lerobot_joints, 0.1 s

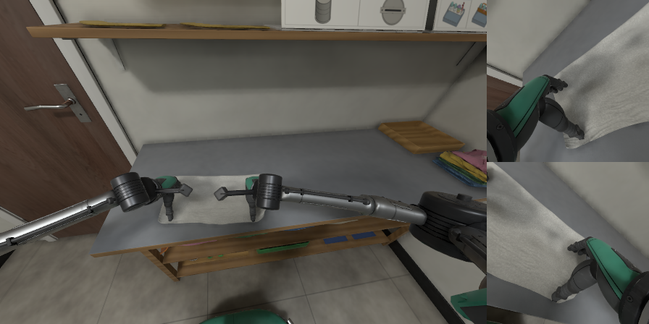R joints 61 46 -76 124 24 -84 80, 453 -95 814, 1 0 -100, 100 -7 1, 96, tips 15 -13 123, 21 102 125, 4 107 125, -12 107 122, -28 104 102. L joints 60 57 -72 120 31 -68 63, 490 157 814, 2 1 -100, -100 8 -2, 96, tips 15 12 123, 21 -106 124, 4 -106 125, -13 -107 122, -28 -104 102. Torso joints 225. Base. Head -9 34. Camera 150 -13 1281, 73 -12 -68, -15 -99 2
{"right_j1.pos": 60.5, "right_j2.pos": 46.1, "right_j3.pos": -76.3, "right_j4.pos": 124.0, "right_j5.pos": 24.0, "right_j6.pos": -84.5, "right_j7.pos": 79.6, "right_grip.pos": 100, "right_thumb_x.pos": 14.9, "right_thumb_y.pos": -12.5, "right_thumb_z.pos": 122.9, "right_index_x.pos": 21.0, "right_index_y.pos": 102.2, "right_index_z.pos": 125.3, "right_middle_x.pos": 3.9, "right_middle_y.pos": 107.1, "right_middle_z.pos": 124.8, "right_ring_x.pos": -12.4, "right_ring_y.pos": 106.8, "right_ring_z.pos": 121.6, "right_little_x.pos": -28.1, "right_little_y.pos": 104.3, "right_little_z.pos": 102.3, "left_j1.pos": 60.1, "left_j2.pos": 56.9, "left_j3.pos": -72.2, "left_j4.pos": 120.3, "left_j5.pos": 31.4, "left_j6.pos": -68.3, "left_j7.pos": 63.5, "left_grip.pos": 100, "left_thumb_x.pos": 15.4, "left_thumb_y.pos": 12.2, "left_thumb_z.pos": 123.0, "left_index_x.pos": 21.3, "left_index_y.pos": -105.6, "left_index_z.pos": 124.2, "left_middle_x.pos": 3.6, "left_middle_y.pos": -106.4, "left_middle_z.pos": 125.1, "left_ring_x.pos": -13.0, "left_ring_y.pos": -106.8, "left_ring_z.pos": 121.8, "left_little_x.pos": -27.9, "left_little_y.pos": -104.3, "left_little_z.pos": 102.2, "t1.pos": 225.0, "forward.pos": 0.0, "left.pos": 0.0, "turn_left.pos": 0.0, "pan.pos": -8.6, "tilt.pos": 34.4}

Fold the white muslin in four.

{"right_j1.pos": 60.7, "right_j2.pos": 45.9, "right_j3.pos": -76.1, "right_j4.pos": 123.1, "right_j5.pos": 24.8, "right_j6.pos": -84.1, "right_j7.pos": 79.1, "right_grip.pos": 100, "right_thumb_x.pos": 15.0, "right_thumb_y.pos": -12.5, "right_thumb_z.pos": 122.9, "right_index_x.pos": 21.2, "right_index_y.pos": 106.1, "right_index_z.pos": 123.8, "right_middle_x.pos": 3.9, "right_middle_y.pos": 106.2, "right_middle_z.pos": 125.8, "right_ring_x.pos": -12.4, "right_ring_y.pos": 107.0, "right_ring_z.pos": 121.5, "right_little_x.pos": -28.4, "right_little_y.pos": 104.1, "right_little_z.pos": 102.4, "left_j1.pos": 60.3, "left_j2.pos": 56.3, "left_j3.pos": -72.2, "left_j4.pos": 119.4, "left_j5.pos": 32.1, "left_j6.pos": -68.3, "left_j7.pos": 62.8, "left_grip.pos": 100, "left_thumb_x.pos": 15.5, "left_thumb_y.pos": 11.8, "left_thumb_z.pos": 123.8, "left_index_x.pos": 21.2, "left_index_y.pos": -105.9, "left_index_z.pos": 123.6, "left_middle_x.pos": 4.0, "left_middle_y.pos": -106.4, "left_middle_z.pos": 124.6, "left_ring_x.pos": -12.9, "left_ring_y.pos": -106.8, "left_ring_z.pos": 121.9, "left_little_x.pos": -27.8, "left_little_y.pos": -104.5, "left_little_z.pos": 102.2, "t1.pos": 224.7, "forward.pos": 0.1, "left.pos": -0.1, "turn_left.pos": 0.0, "pan.pos": -8.8, "tilt.pos": 34.4}
